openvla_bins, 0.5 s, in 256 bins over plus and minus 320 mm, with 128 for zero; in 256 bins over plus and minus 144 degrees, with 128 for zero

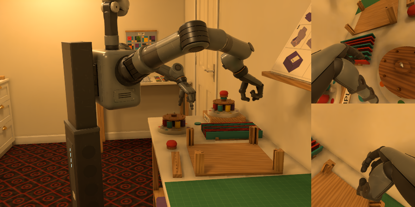R 424 -9 1434, 2 98 22, 99 -4 10, 5, tips 17 31 108, 25 61 109, 6 44 75, -13 41 66. L 181 11 1878, 2 98 22, -64 -16 75, 66, tips 17 10 123, 29 -101 125, 6 -44 75, -13 -40 66. Base. Camera 560, -2 -98 -22

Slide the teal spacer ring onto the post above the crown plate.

128 128 128 128 128 128 13 128 128 128 128 128 128 128 128 128 128 128 128 153 157 153 128 124 127 112 128 125 128 128 136 122 128 128 128 128 128 128 128 128 128
